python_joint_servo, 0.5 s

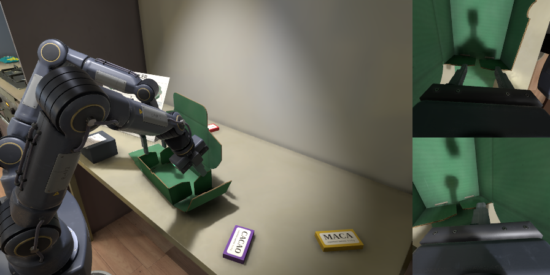R joints 3 24 15 106 -53 35 -47, 536 -182 84, 47 1 -88, 88 2 47, 0. L joints -16 37 14 87 -29 68 -47, 480 50 89, 2 0 -100, -100 -3 -2, 64. Torso joints 404. Base. Camera 129 -807 599, 50 73 -46, 82 -57 -2
right.servo_j([0.056, 0.417, 0.270, 1.852, -0.922, 0.619, -0.818])
right.gripper.move(0.000)
left.servo_j([-0.277, 0.652, 0.245, 1.526, -0.508, 1.187, -0.821])
left.gripper.move(0.064)
torso.move(0.404)
base.move(0.000, 0.000, 0.000)

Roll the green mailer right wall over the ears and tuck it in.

right.servo_j([0.057, 0.432, 0.263, 1.845, -0.929, 0.613, -0.816])
left.servo_j([-0.257, 0.700, 0.239, 1.497, -0.506, 1.174, -0.842])
torso.move(0.402)
